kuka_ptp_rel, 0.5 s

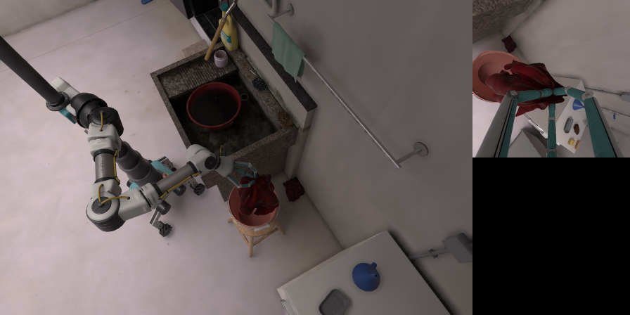R joints 75 132 -85 118 -121 51 -86, 246 -743 1087, 39 -57 -73, -15 -82 56, 7, tips 0 -4 198, 6 6 199, -13 10 197. Torso joints 450. Base. Camera -89 -1029 2230, 29 32 -90, 60 -79 -9

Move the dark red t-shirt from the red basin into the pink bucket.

PTP_REL {A1 -0.05, A2 0.05, A3 -0.02, A4 0.03, A5 -0.01, A6 -0.08, A7 0.04}
GRIP(63.0)
